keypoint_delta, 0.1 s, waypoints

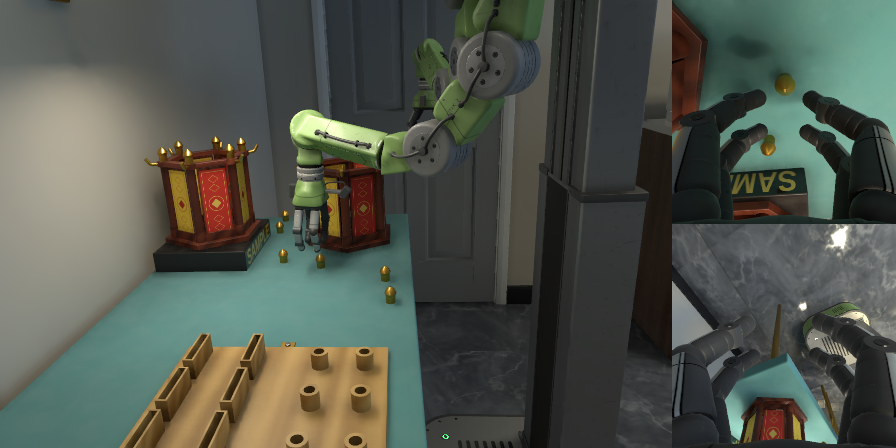R 280 263 1639, 0 100 0, 85 0 -52, 51, tips 18 -33 147, 18 33 147, -18 32 146, -18 -32 146. L -79 401 1103, -5 100 1, -24 0 -97, 32, tips 18 24 147, 18 -24 147, -18 -24 147, -18 24 147. Base. Camera 455, -2 31 95, 100 6 0

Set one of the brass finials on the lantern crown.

R500500500t500499500i500500500m500500500r500500500 L499522499499500496502500504t500500500i500500500m500499500r500500500 B500500500
